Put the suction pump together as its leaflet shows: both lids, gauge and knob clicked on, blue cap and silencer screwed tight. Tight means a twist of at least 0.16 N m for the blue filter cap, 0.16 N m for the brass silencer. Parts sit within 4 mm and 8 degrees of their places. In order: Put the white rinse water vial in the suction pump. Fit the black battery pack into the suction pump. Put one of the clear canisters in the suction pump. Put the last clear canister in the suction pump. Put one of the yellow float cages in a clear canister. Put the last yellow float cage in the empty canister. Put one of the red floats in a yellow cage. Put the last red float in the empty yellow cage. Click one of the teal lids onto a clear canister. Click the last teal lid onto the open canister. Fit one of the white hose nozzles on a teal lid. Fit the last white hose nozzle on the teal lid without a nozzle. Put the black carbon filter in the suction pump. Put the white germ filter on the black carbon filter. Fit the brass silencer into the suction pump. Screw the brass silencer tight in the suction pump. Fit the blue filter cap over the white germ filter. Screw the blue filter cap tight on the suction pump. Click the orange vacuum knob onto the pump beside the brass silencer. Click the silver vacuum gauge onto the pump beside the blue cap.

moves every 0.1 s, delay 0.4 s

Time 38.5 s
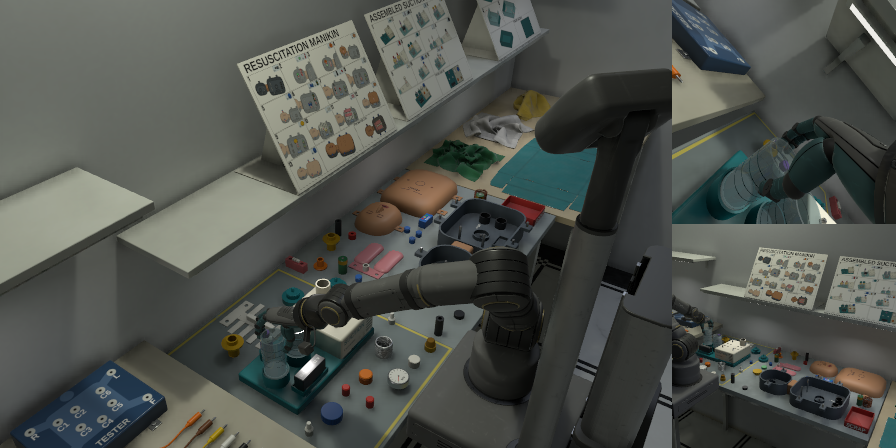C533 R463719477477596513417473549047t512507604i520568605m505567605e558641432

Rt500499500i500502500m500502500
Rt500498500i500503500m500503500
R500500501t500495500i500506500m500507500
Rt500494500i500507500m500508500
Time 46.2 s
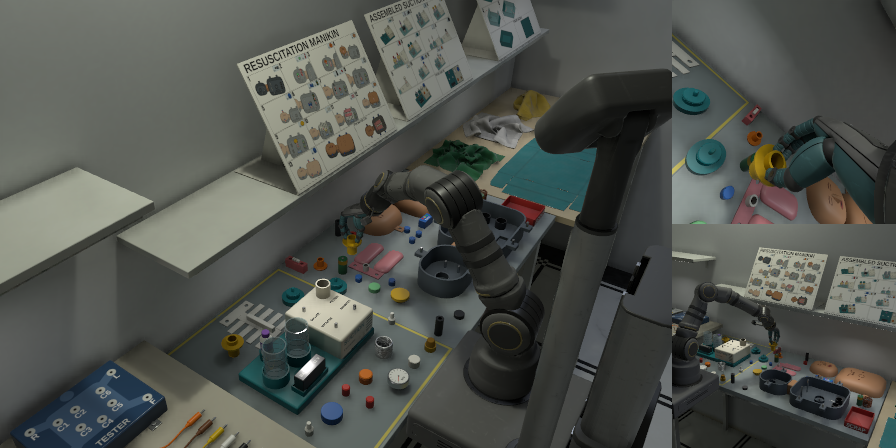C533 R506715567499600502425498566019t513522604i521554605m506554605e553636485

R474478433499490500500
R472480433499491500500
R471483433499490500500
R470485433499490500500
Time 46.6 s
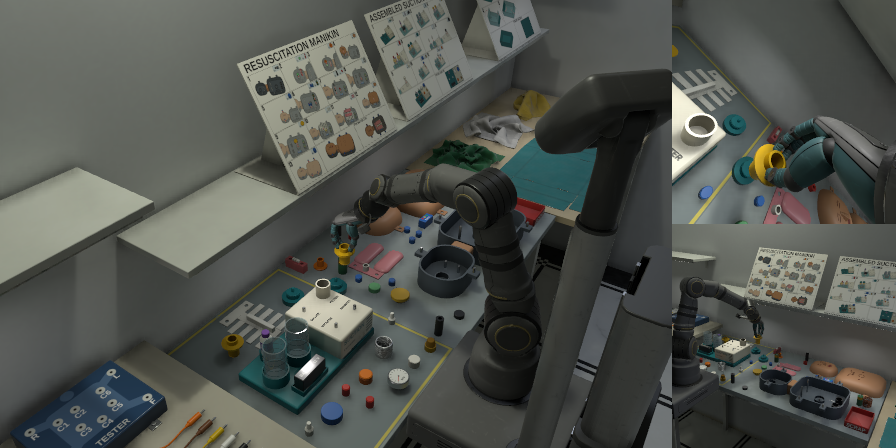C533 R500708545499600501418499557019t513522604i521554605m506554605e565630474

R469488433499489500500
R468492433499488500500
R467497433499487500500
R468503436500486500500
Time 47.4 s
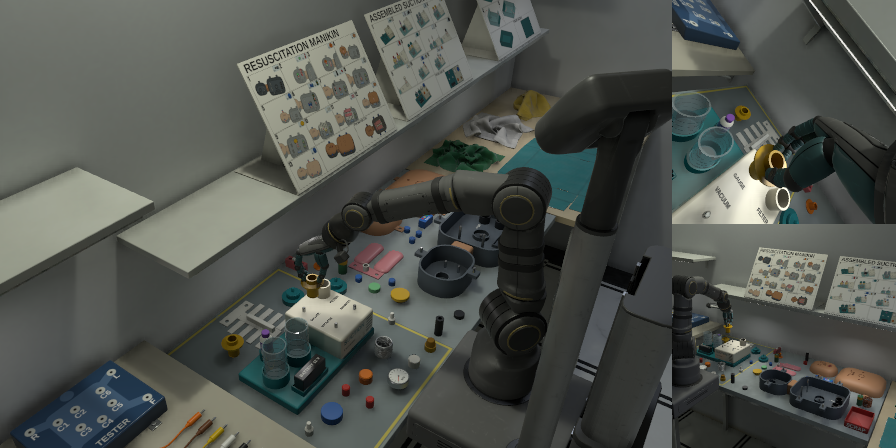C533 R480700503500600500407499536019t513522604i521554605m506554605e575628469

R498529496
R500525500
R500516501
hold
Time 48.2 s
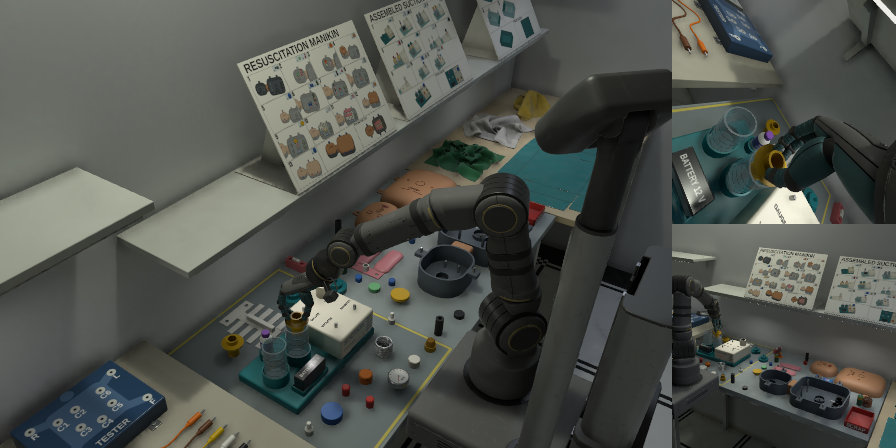C533 R475713492500600500404500527019t513522604i521554605m506554605e566629466

R500500501500500501500
R499502502500500502500
R499505502
R499508502t502510498i499494499m499495498
R500508502t501504499i500498499m500498499
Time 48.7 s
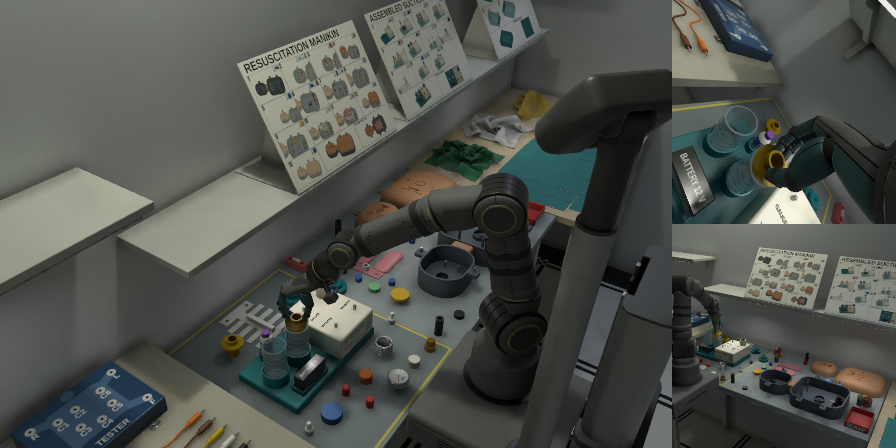C533 R475714492499600500404499527019t513522604i521554605m506554605e566629466

R500507502t500499500i500501500m500501500
R500504501t499499500
Rt499498500i500502500m500502500
Rt500498500i500502500m500503500
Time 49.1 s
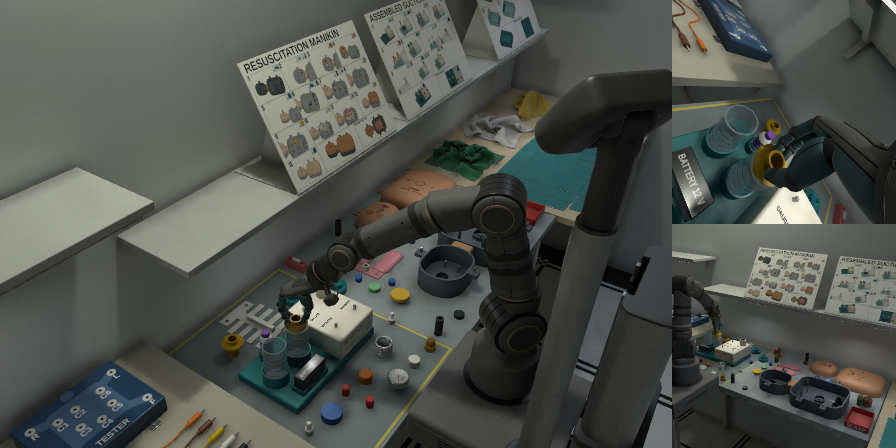C533 R474716492498600501404498527020t514522604i521555606m505554605e565629466

Rt500495500i500507500m500507500
Rt500493500i499509500m500509500
Rt500495500
Ri499503500
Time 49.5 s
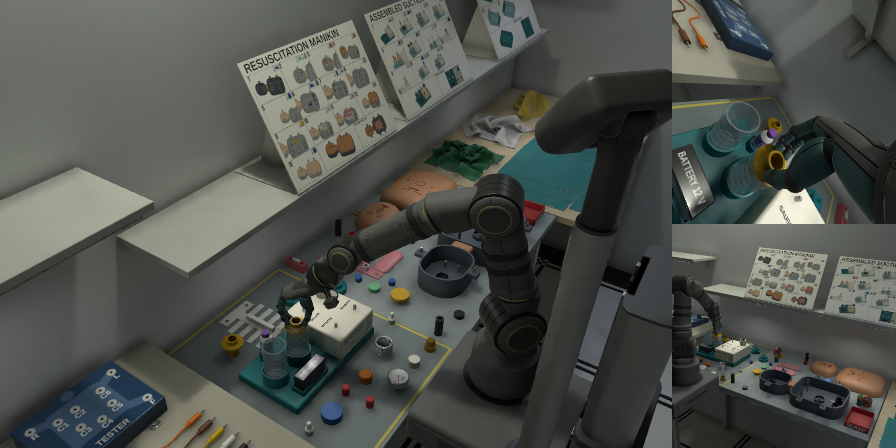C533 R474717492498600501404498527025t513519604i521557606m505556606e565629466

hold
hold
hold
R500493502
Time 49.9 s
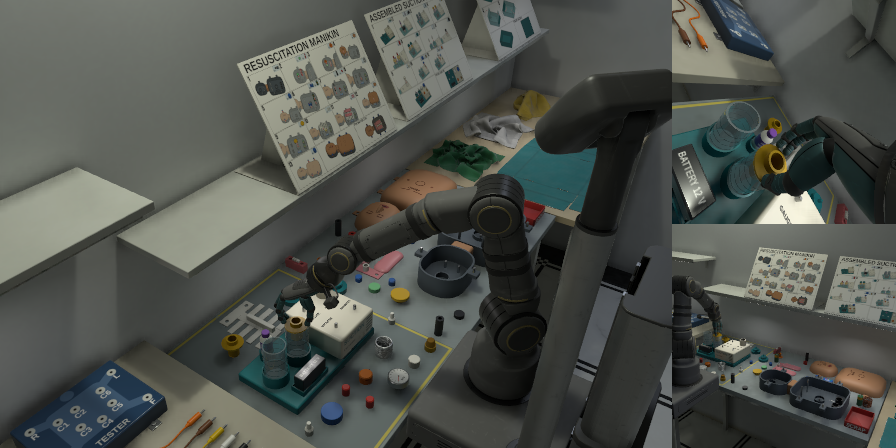C533 R474717492498600500404498527039t513513604i520565606m505565606e565629466

R498486502
R488479505e498500496
R476478508e485504494
R461487514500500499500
R449500518
R444516519
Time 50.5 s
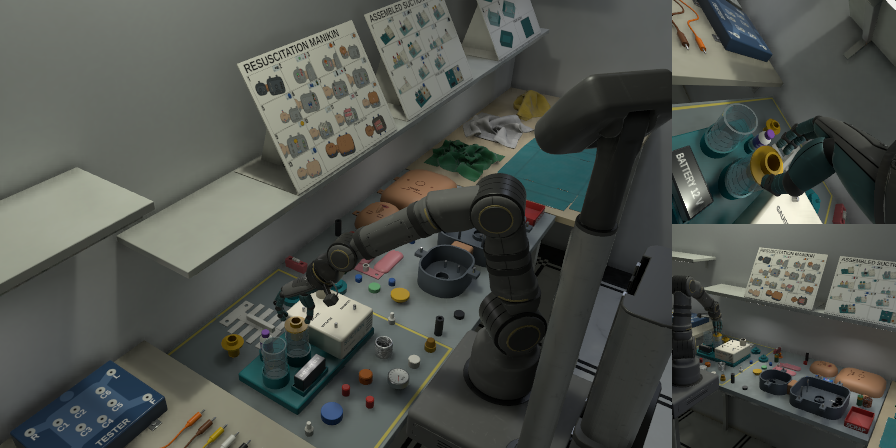C533 R474714493498600500404498527039t513513604i520565606m505565606e565629466

R443529517499499499500
R447540514
R451546511
R457548507
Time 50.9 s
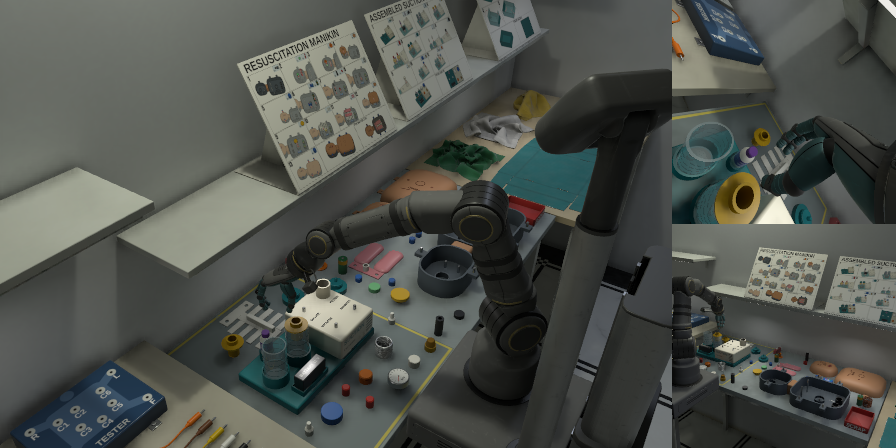C533 R460712497499600501404499527039t513513604i520565606m505565606e552634465

R464545504
R474536502
R482526502
R490514501
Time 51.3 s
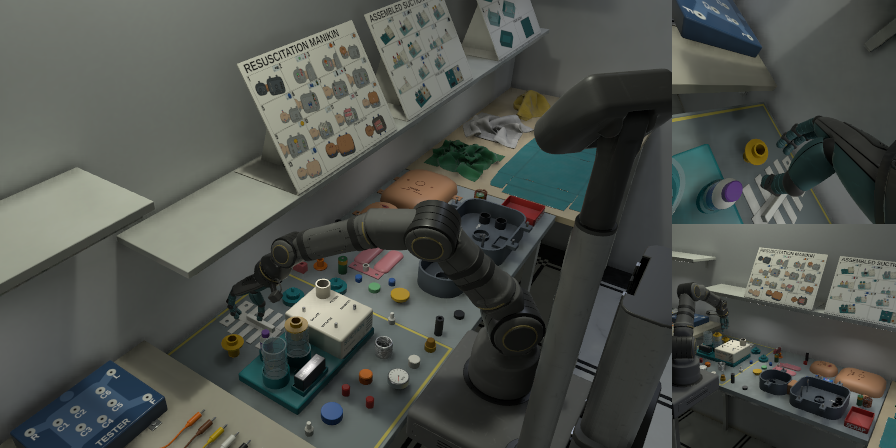C533 R444725501501600500404501526039t513513604i520565606m505565606e535646468

hold
hold
hold
R501506501500501500500
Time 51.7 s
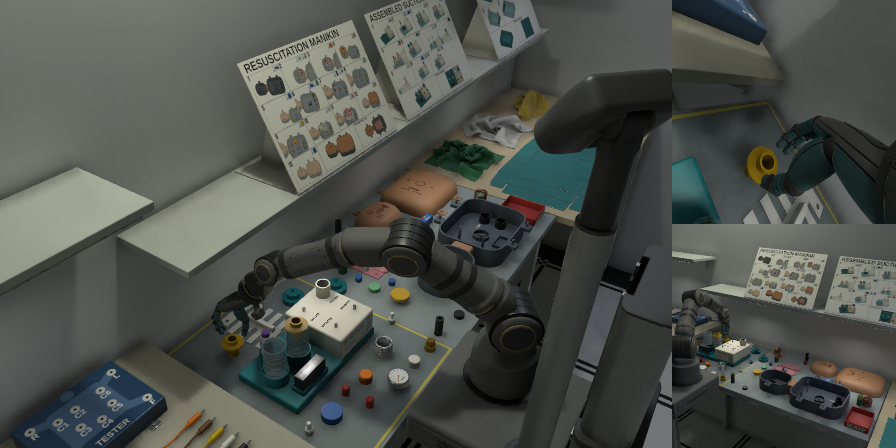C533 R437734501500600500403500526039t513513604i520565606m505565606e528654470

R501512501t500504500i500496500m500497500
R501514501t500506500i500494500m500494500
R500511501i500494500
Rt500505500i500494500m500494500
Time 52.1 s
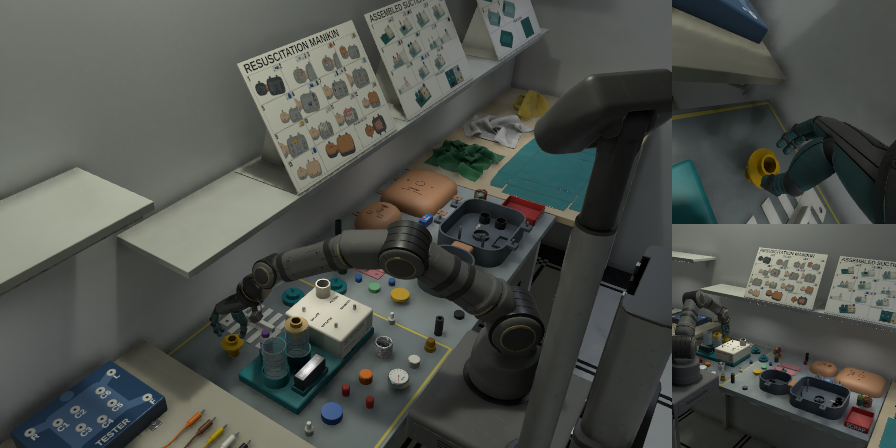C533 R436736501500600500404500527039t513513604i520565606m505565606e528655470

Rt500504500i500493500m500494500
Rt500504500i500493500m500494500
Rt500502500m500494500
Rt500501499i500497499m500499499
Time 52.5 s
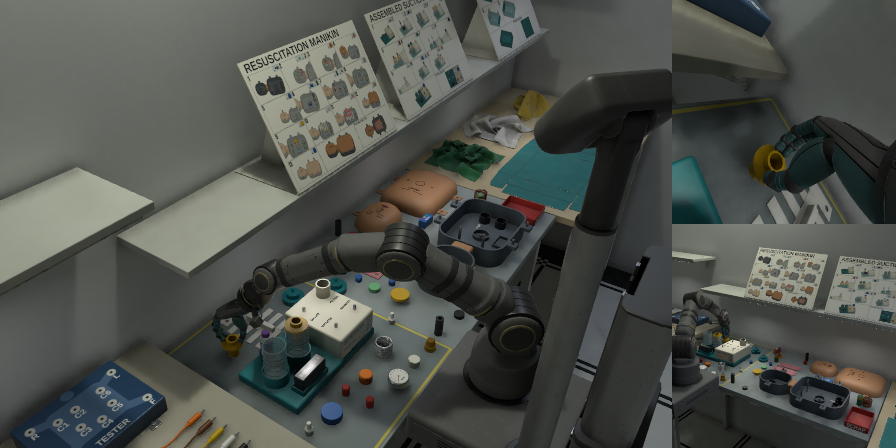C533 R436739501500600500404500527027t513519605i520558606m505559606e527656470

Rt500507498i499496498m500498498
R501496500t501513497i499494498m500496498
R501490499t501516496i499492498m500494498
R500481492
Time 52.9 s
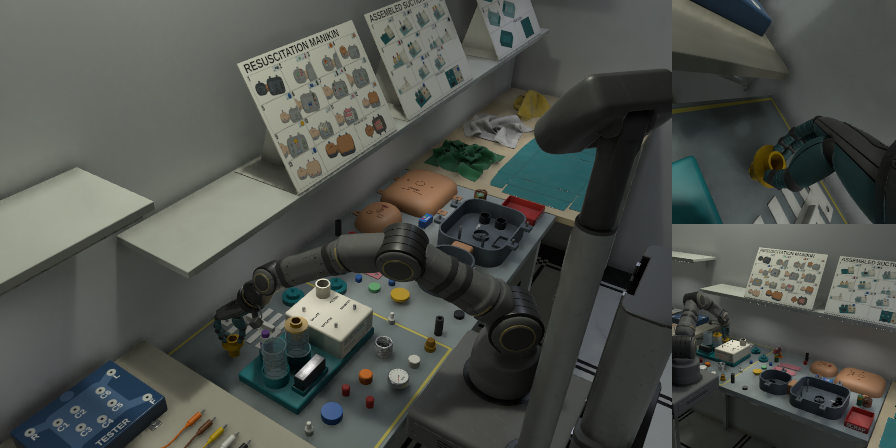C533 R436739501500600500404500527022t513519605i520554606m505554606e527656470

R500474479501499500500
R499471464501497500500
R499471451t502514497
R499474447500497500500
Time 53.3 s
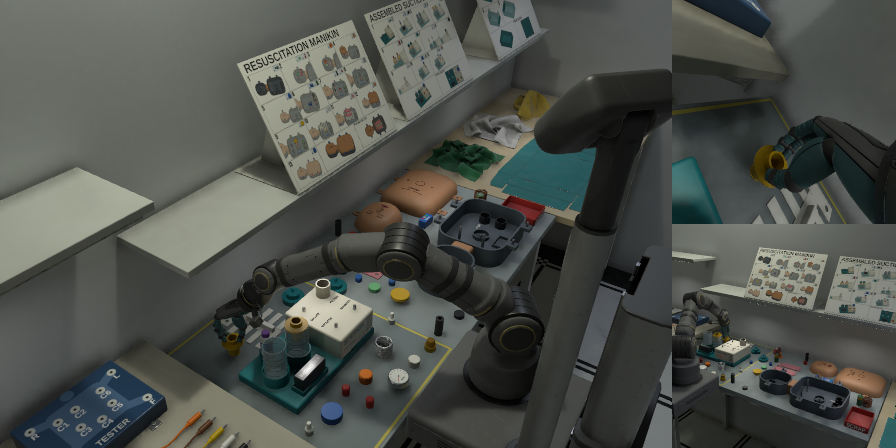C533 R436737501500600500404500527020t512522604i521553606m506554605e527655470

R499477448500497500500
R500483456
R500488467500498499500
R500494479
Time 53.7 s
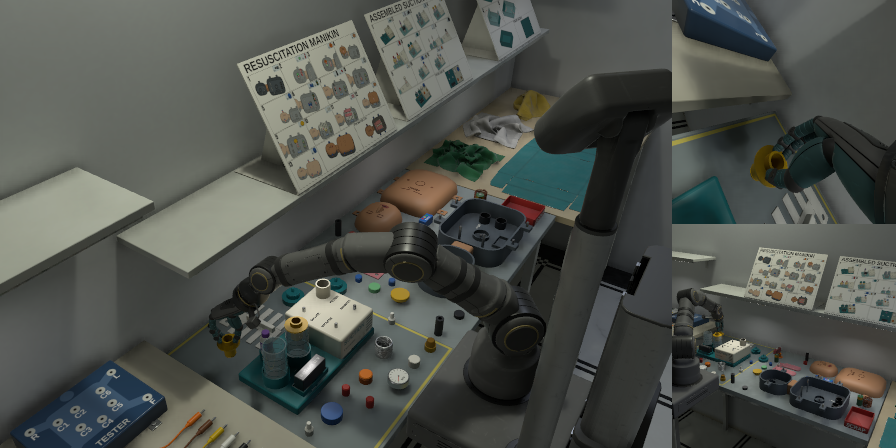C533 R436728488500600501403500524020t512522604i521553606m506554605e531651462

R500496489
R500498496499499500500
hold
Rt503514496
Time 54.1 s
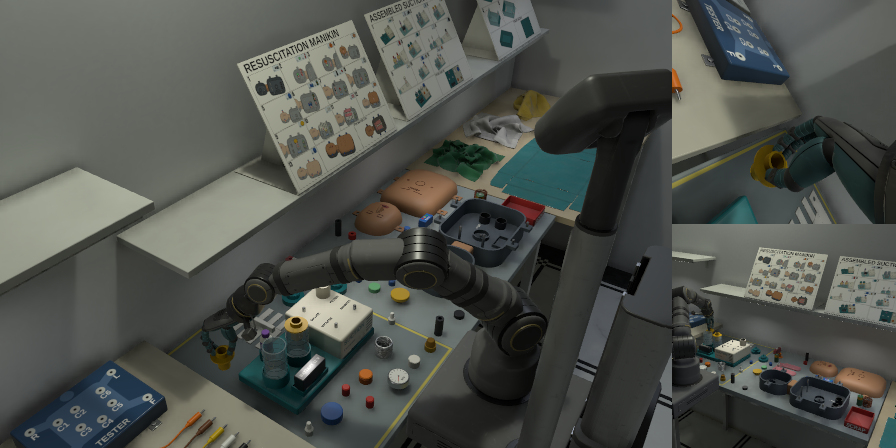C533 R435724476500600501403500522019t512522604i521553606m506554605e533649455

hold
B499500500
B490501499
B475502499
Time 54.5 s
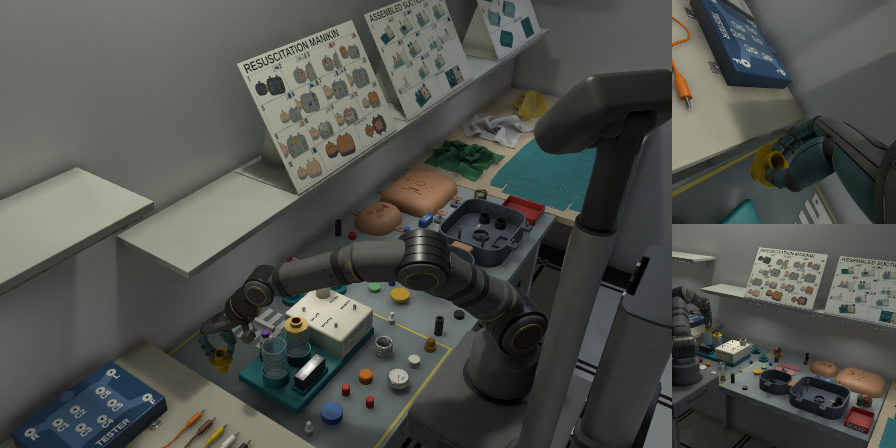C533 R435723474500600500402500521019t513522604i521554606m506554605e533649455

R503498499 B459503499
B451503498
B452503498
B461502498
